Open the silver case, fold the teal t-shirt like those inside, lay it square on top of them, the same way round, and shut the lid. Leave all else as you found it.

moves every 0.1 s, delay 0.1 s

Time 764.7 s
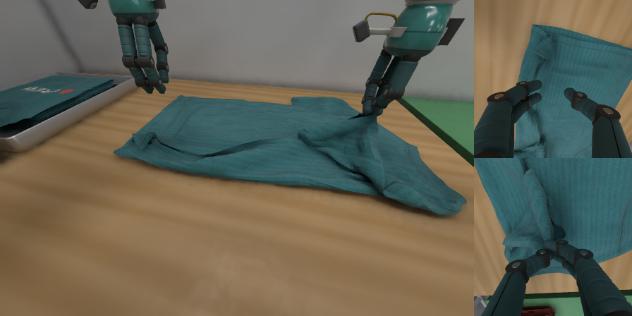C542 R566540330497600492531508595000t500499643i512495644m488505649e608485272 L462529334501600500499500600035t500526645i512475647m488475646e409477282 E500542

R507514516497503500500
R505513514497502500500
R503513513497502501500
R503513512497502501500
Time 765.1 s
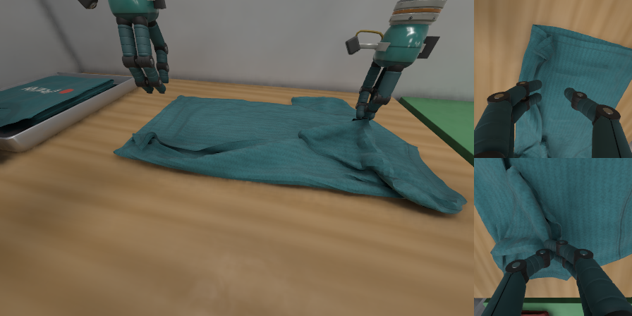C542 R568547337496599487535514593000t500499643i512495644m488505649e602487276 L462529334501600500499500600035t500526645i512475647m488475646e409477282 E500542

R503513511498501501500
R502512510499501501500
R501512509498501501500
R501510508
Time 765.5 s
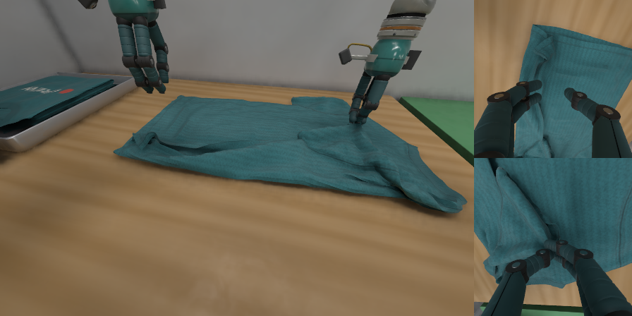C542 R569551341494599484536517592000t500499643i512495644m488505649e595489279 L462529334501600500499500600035t500526645i512475647m488475646e409477282 E500542

hold
R500501501500500500500
R501500500
hold
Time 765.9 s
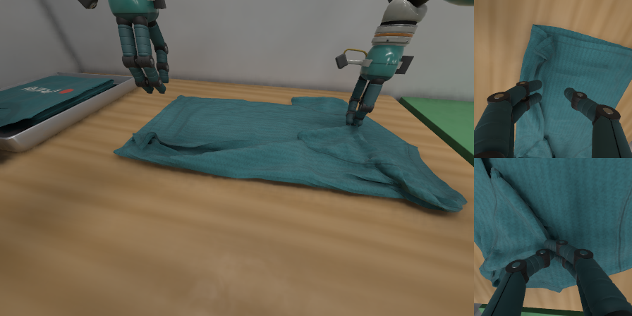C542 R569553342494598484536517592000t500499643i512495644m488505649e593489280 L462529334501600500499500600035t500526645i512475647m488475646e409477282 E500542

hold
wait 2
R500502500
R499505500
R499507500
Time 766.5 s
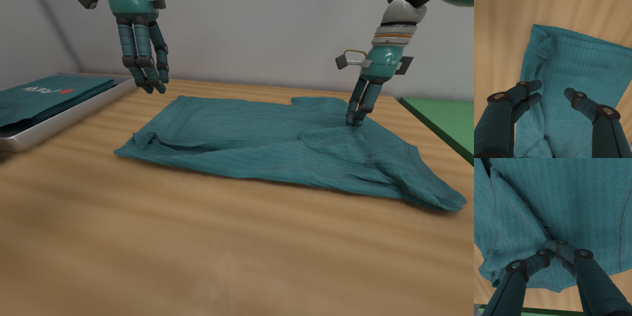C542 R569554342494598484536517592000t500499643i512495644m488505649e593490280 L462529334501600500499500600035t500526645i512475647m488475646e409477282 E500542

R499507500
R499506500
R499505500
R499503500
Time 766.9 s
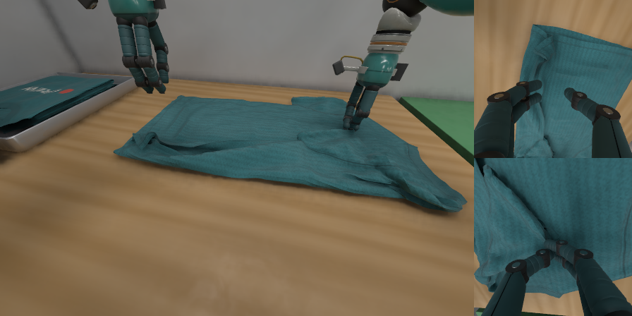C542 R568556342494598484536517592000t500499643i512495644m488505649e592491280 L462529334501600500499500600035t500526645i512475647m488475646e409477282 E500542

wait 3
Rt500522485i500486490m500474484
Rt500506494i500501497m500490492
Rt500484501i500516501m500510497
Rt500475503i500529503m500519498
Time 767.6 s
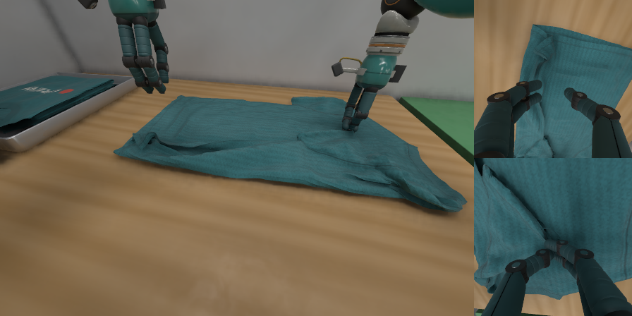C542 R568557342494598484536517592000t500498642i512498643m488506646e592491280 L462529334501600500499500600035t500526645i512475647m488475646e409477282 E500542

Rt500472504m500522500
Rt500484503m500514501
hold
Rm500501500
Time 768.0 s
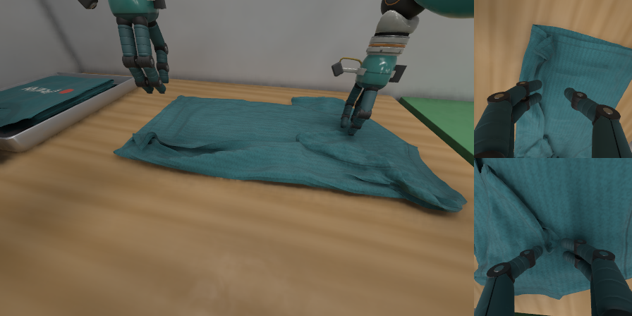C542 R568557342494598484536517592034t500473646i512523647m488525646e592491280 L462529334501600500499500600035t500526645i512475647m488475646e409477282 E500542

Rt500501500
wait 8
R500498500
R500497500
R500496500
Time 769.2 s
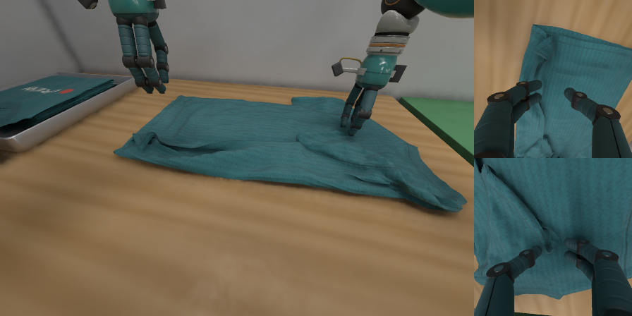C542 R568556342494598484536517592034t500474646i512525647m488525646e592491280 L462529334501600500499500600035t500526645i512475647m488475646e409477282 E500542

hold
R500499500
hold
hold
R500493500
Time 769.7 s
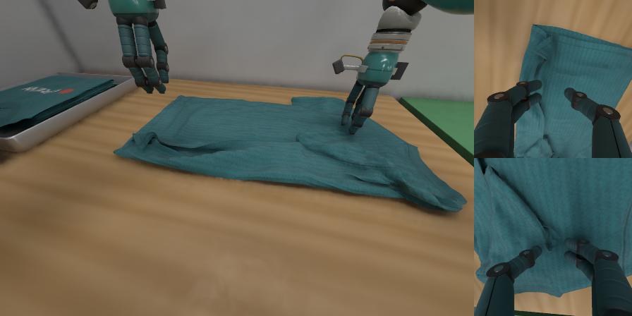C542 R568555342494598484536517592034t500474646i512525647m488525646e593490280 L462529334501600500499500600035t500526645i512475647m488475646e409477282 E500542

R500486500e504490501
R500481501
R500480501
R500479501501499499500
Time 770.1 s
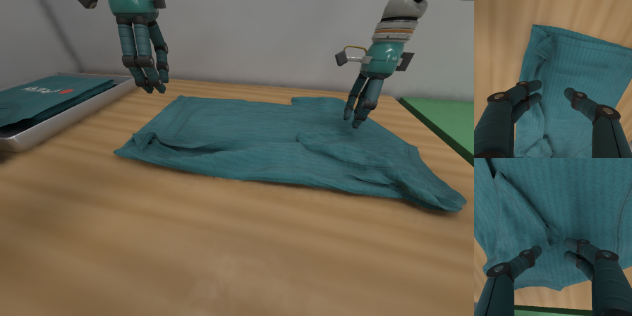C542 R568549342494599484536517592034t500474646i512525647m488525646e594486281 L462529334501600500499500600035t500526645i512475647m488475646e409477282 E500542

R500477502503497499500
R500477505506496498500
R499478507507495498500
R500480510507494498500
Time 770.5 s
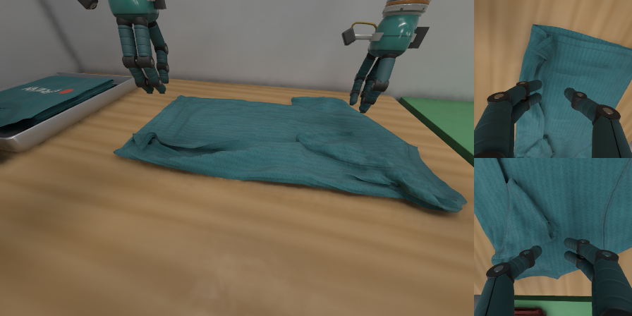C542 R568540344497599490532511594034t500474646i512525647m488525646e597482280 L462529334501600500499500600035t500526645i512475647m488475646e409477282 E500542

R500482511506494498500
R500485511505495498500
R500488510504497499500
R500493506503498499500
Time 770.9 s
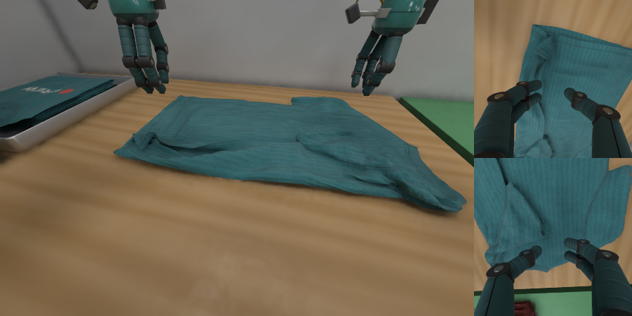C542 R568532349500600499524501597034t500474646i512525647m488525646e597479281 L462529334501600500499500600035t500526645i512475647m488475646e409477282 E500542

hold
R500500500500500500500
hold
hold
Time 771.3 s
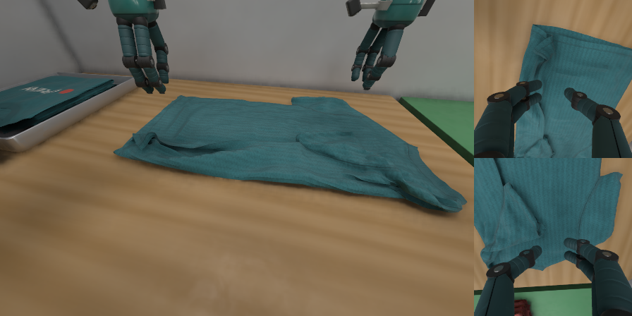C542 R568531349500600500524500597034t500474646i512525647m488525646e597478281 L462529334501600500499500600035t500526645i512475647m488475646e409477282 E500542

B500500499
B503504489
B507510472
B511516455
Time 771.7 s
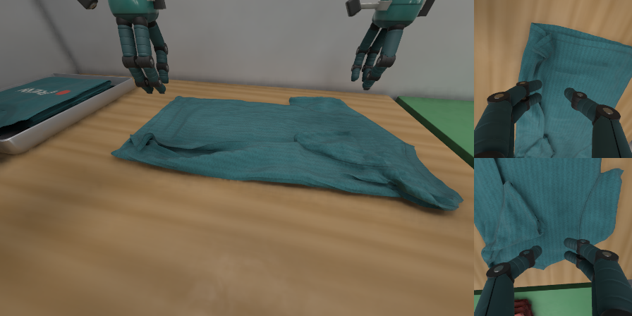C542 R568531349500600500524500597034t500474646i512525647m488525646e596478282 L462529334501600500499500600035t500526645i512475647m488475646e408477280 E500542

B514519445
B515520444
B513517452
B508511467
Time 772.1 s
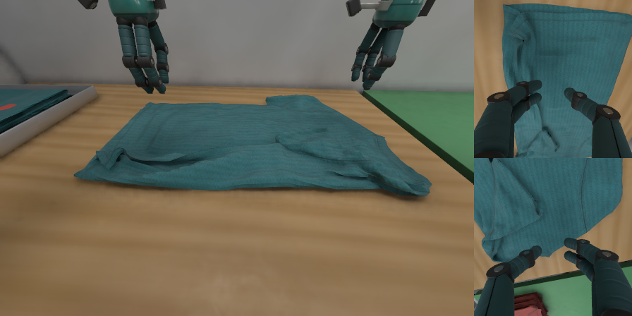C542 R568531349500600500524500597034t500474646i512525647m488525646e597478281 L462529334501600500499500600035t500526645i512475647m488475646e409477281 E500542

hold
hold
hold
hold
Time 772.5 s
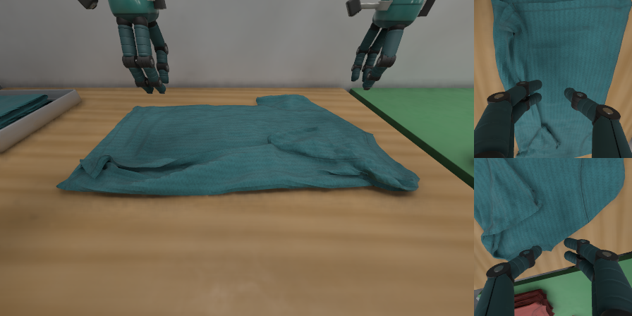C542 R568531349500600500524500597034t500474646i512525647m488525646e597478281 L462529334501600500499500600035t500526645i512475647m488475646e409477282 E500542

hold
hold
hold
hold
R500507500499500500500e500510502 L500507500499500500500
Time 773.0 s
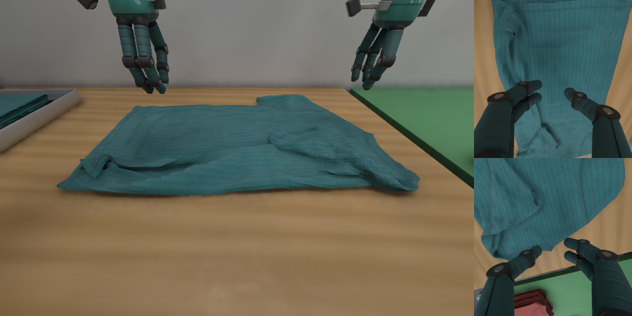C542 R568531349500600500524500597034t500474646i512525647m488525646e597478281 L462529334501600500499500600035t500526645i512475647m488475646e409477282 E500542

R500520499498500500500e502528505 L500519500498500500500e496514507
R500532498497500500500e506544507 L500530499497500500500e492525512
R500530500e509547507 L500529500e489528513
R500522501e509543506 L500522501501500500500e489527512
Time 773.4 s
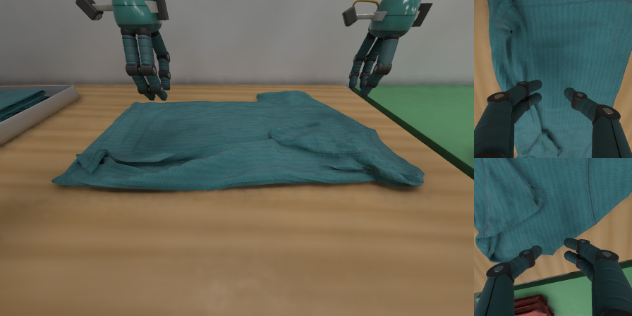C542 R568535349500600496523504597034t500474646i512525647m488525646e599488283 L462533334501600496499504600035t500526645i512475647m488475646e407479286 E500542

R500515501502500500500e507538506 L500515501502500500500e490524510
R500511501e506535505 L500511500502500500500e492523509
R500504501502500500500e504531507 L500504501502500500500e493520509
R500497501e501520505 L500498501e496511506
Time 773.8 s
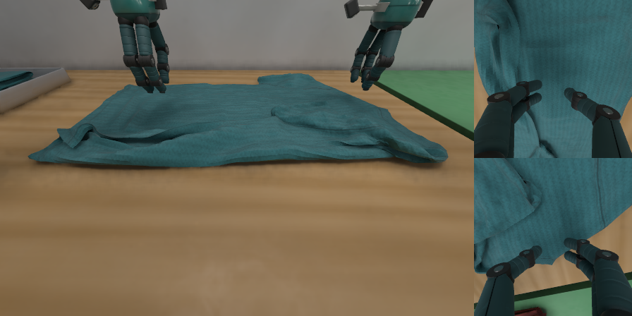C542 R568529350500600498523502597034t500474646i512525647m488525646e601491287 L462527335501600499499501600035t500526645i512475647m488475646e403477291 E500542

R500494501501500500500e498507502 L500495501501500500500
Re498498500
hold
hold
